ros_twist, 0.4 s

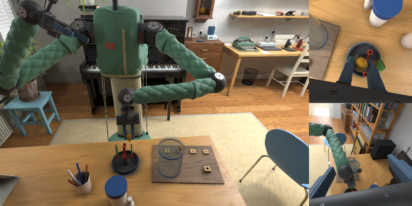R 609 -59 685, 26 89 -37, 91 -11 39, 110. L 683 118 216, 37 3 -93, 7 -100 -1, 25. Camera 1322 226 840, -84 2 -55, 2 100 2

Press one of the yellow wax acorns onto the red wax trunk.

right_twist: {linear: {x: -0.001, y: -0.001, z: 0.000}, angular: {x: 0.00, y: 0.00, z: 0.00}}
right_gripper: {position: 0.110}
left_twist: {linear: {x: 0.029, y: -0.074, z: -0.016}, angular: {x: 0.01, y: 0.01, z: -0.02}}
left_gripper: {position: 0.000}
